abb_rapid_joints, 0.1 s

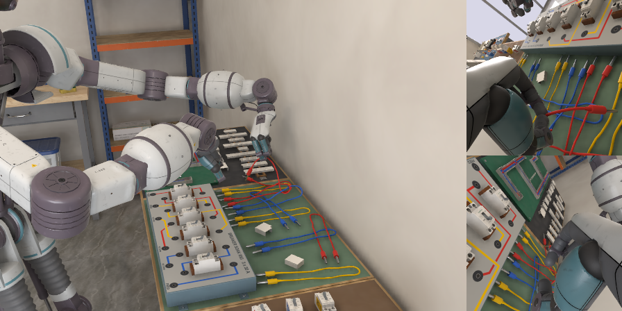R joints 76 24 -81 100 85 -47 -55, 602 192 192, 38 25 -89, -43 90 7, 11, tips 24 35 133, 26 80 135, 8 54 92. L joints 54 58 -44 72 108 -77 -98, 696 466 136, 26 -7 -96, 7 100 -6, 0, tips 25 -49 133, 28 -65 135, 8 -56 79. Torso joints 568. Base. Camera 1005 -1167 843, -24 89 -38, 97 24 -4
T_ROB_R: MoveAbsJ [76.4,24.0,-81.1,99.7,84.8,-46.8,-55.0], vmax, fine, tool0;
T_ROB_R: g_MoveTo 11.4;
T_ROB_R: Set_thumb [24.1,35.4,133.4];
T_ROB_R: Set_index [26.0,80.4,135.2];
T_ROB_R: Set_middle [8.4,53.9,92.4];
T_ROB_L: MoveAbsJ [54.0,57.6,-44.0,71.7,108.4,-77.4,-98.4], vmax, fine, tool0;
T_ROB_L: g_MoveTo 0.0;
T_ROB_L: Set_thumb [24.7,-49.4,133.5];
T_ROB_L: Set_index [27.8,-64.9,135.3];
T_ROB_L: Set_middle [8.5,-56.1,78.8];
Set_torso [568.1];
Set_base [0.0,0.0,0.0];

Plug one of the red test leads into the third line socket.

T_ROB_R: g_MoveTo 11.6;
T_ROB_R: Set_thumb [24.1,35.2,133.5];
T_ROB_R: Set_index [26.3,80.7,135.5];
T_ROB_R: Set_middle [8.4,54.5,93.0];
T_ROB_L: MoveAbsJ [55.7,58.5,-43.9,73.8,107.1,-76.0,-86.4], vmax, fine, tool0;
T_ROB_L: Set_thumb [27.7,-72.1,118.9];
T_ROB_L: Set_index [32.8,-43.9,119.9];
T_ROB_L: Set_middle [8.5,-56.2,78.9];
Set_base [0.1,0.1,0.0];
